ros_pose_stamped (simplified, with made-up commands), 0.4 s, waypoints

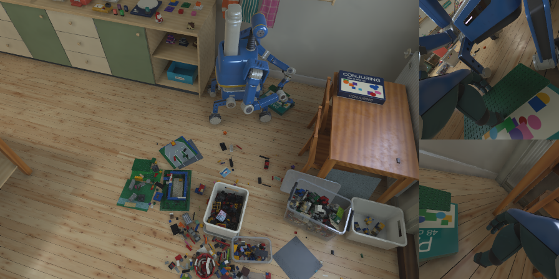R 434 -190 181, 0 12 -99, 100 0 0, 60, tips 15 9 124, 21 84 125, 4 84 125. L 416 39 163, 0 0 -100, 74 68 0, 62, tips 14 -10 124, 21 -86 125, 4 -89 125. Base. Camera -421 -1990 2138, 4 59 -80, 100 -6 1
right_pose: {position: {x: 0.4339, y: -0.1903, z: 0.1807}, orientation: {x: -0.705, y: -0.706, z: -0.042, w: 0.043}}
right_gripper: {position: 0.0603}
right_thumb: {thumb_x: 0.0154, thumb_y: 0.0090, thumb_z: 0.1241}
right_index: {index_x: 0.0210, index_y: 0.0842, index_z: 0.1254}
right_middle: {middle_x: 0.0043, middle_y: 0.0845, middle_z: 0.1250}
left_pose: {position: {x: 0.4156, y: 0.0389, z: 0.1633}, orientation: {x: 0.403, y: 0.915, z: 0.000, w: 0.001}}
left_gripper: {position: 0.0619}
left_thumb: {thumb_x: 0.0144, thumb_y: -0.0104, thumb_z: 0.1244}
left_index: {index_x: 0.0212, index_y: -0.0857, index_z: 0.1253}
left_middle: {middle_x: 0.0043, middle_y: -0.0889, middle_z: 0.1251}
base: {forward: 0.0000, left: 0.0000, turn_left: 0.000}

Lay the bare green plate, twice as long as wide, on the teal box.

right_pose: {position: {x: 0.4345, y: -0.1901, z: 0.1807}, orientation: {x: -0.704, y: -0.708, z: -0.042, w: 0.037}}
right_thumb: {thumb_x: 0.0156, thumb_y: 0.0088, thumb_z: 0.1241}
right_index: {index_x: 0.0209, index_y: 0.0841, index_z: 0.1253}
right_middle: {middle_x: 0.0042, middle_y: 0.0840, middle_z: 0.1243}
left_pose: {position: {x: 0.4150, y: 0.0289, z: 0.1033}, orientation: {x: 0.403, y: 0.915, z: 0.000, w: 0.001}}
left_gripper: {position: 0.0471}
left_thumb: {thumb_x: 0.0163, thumb_y: -0.0301, thumb_z: 0.1223}
left_index: {index_x: 0.0208, index_y: -0.0717, index_z: 0.1243}
left_middle: {middle_x: 0.0040, middle_y: -0.0838, middle_z: 0.1249}
base: {forward: 0.0000, left: -0.0004, turn_left: 0.000}
